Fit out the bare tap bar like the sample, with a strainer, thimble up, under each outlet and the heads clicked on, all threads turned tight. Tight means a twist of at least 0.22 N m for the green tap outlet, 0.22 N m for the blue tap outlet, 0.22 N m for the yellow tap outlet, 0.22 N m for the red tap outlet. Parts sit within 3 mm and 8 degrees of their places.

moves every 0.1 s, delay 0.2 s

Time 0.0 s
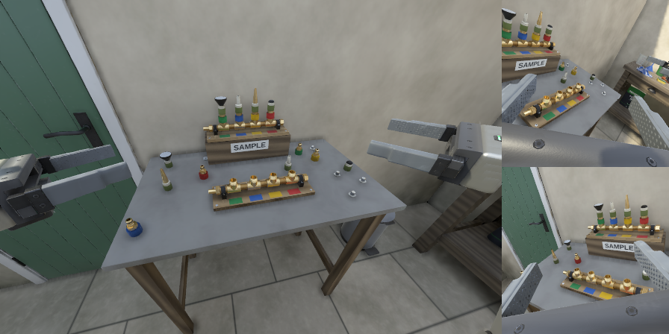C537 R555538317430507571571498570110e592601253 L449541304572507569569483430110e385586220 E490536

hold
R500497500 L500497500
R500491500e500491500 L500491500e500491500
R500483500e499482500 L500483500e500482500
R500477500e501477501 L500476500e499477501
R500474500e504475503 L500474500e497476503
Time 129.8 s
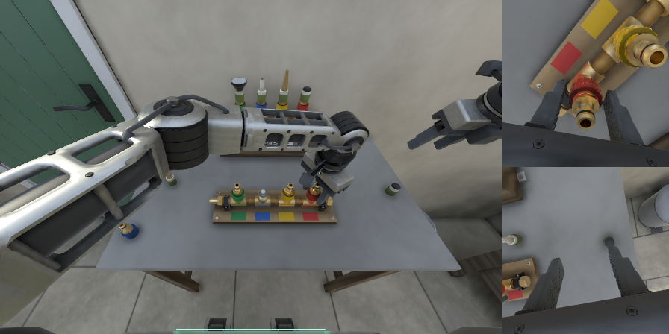C550 R603576324500594534600500499053e628535239 L543610312500600501435500576046e473545298 E500549

L500500500500441500500
L500500499500441500500
L500500499500441500500
L500500500500442500500
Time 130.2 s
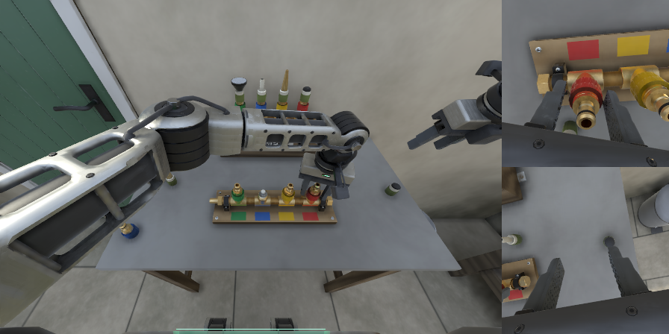C550 R603576324500594534600500499053e628535239 L543610312500600500400500499046e473545298 E500549

L500500501500442500500
L500500500500441500500
L500500500500441500500
L500500500500441500500
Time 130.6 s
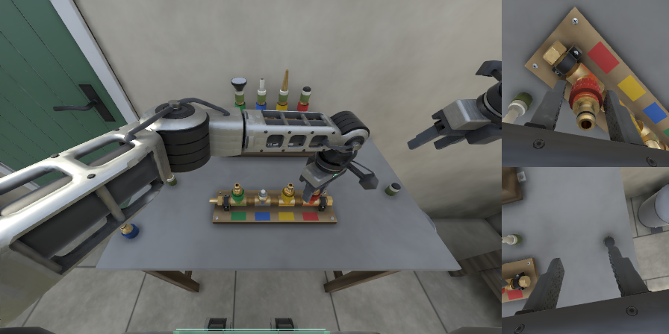C550 R603576324500594534600500499053e628535239 L543610312499600500429499430046e473546298 E500549

L500500500501441500500
L500500500501441500500e498507499
L500500500500441500500
L499500500500442500500
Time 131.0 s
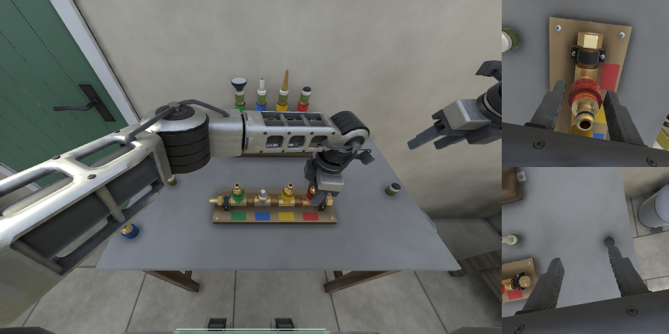C550 R603576324500594534600500499053e628535239 L543611312500600500520500402046e473548297 E500549

L500500500500442500500
L500500500500441500500
L500500500500441500500
L500500500500441500500
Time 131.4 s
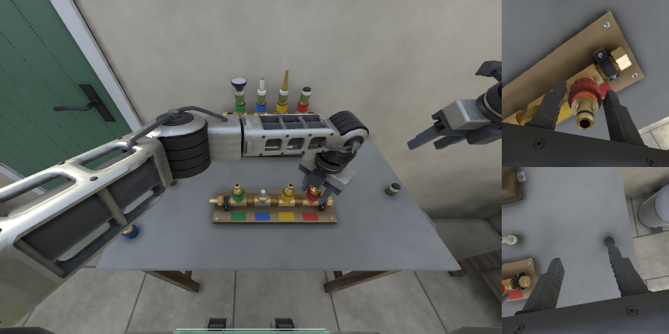C550 R603576324500594534600500499053e628535239 L543610312500600499582500443046e473550297 E500549

L500500500500445500500
L500500500500466500500
L500500500500488500500
hold
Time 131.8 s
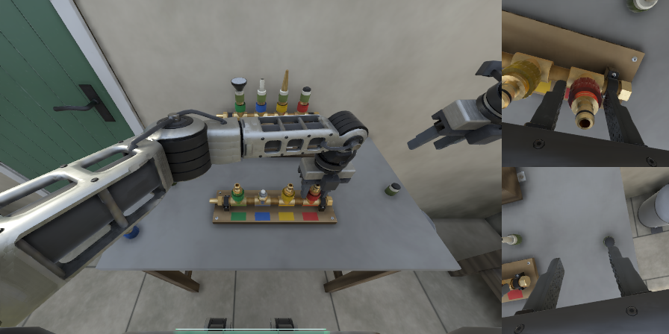C550 R603576324500594534600500499053e628535239 L543610312500600500599500513046e472551297 E500549

hold
L500500500500500500460
L500500500500500500460
L500500500500500500460
L500500500500500500490
